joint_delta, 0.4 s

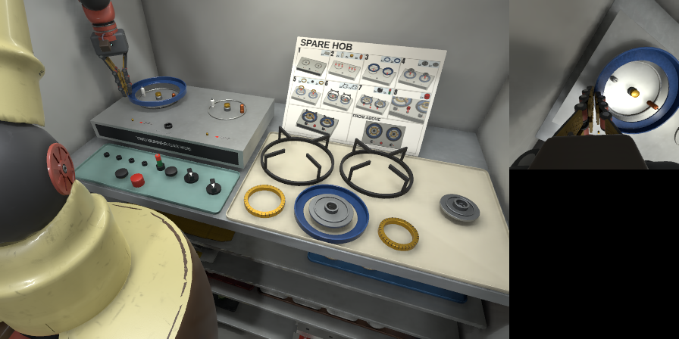R joints -27 41 23 61 -2 56 -1, 690 326 933, 1 -3 -100, 49 -87 3, 2. Torso joints 250. Base. Camera -120 -295 1381, 73 17 -66, 22 -98 -1

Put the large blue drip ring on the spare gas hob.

R498510507500495481505498 B500500500
